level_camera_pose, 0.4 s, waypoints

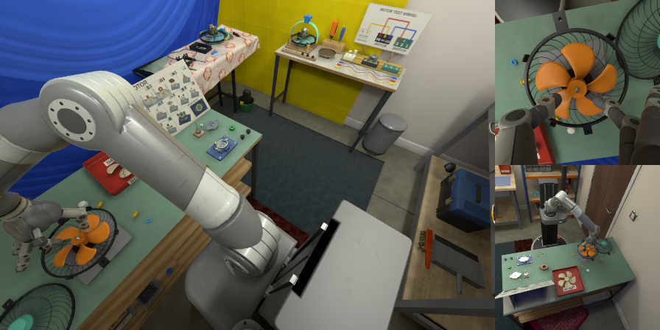R -587 638 189, -1 100 -2, -75 -2 -66, 56, tips 0 -41 176, 30 123 158, 0 39 178, -30 125 157. Base. Camera 777, 0 81 59, 100 0 0
R353660297499600498425498434056t500500500i500500500m500500500r500500500 B500500500

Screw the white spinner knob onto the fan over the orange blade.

R350652301499600498425498434046t500505500i500502499m500495500
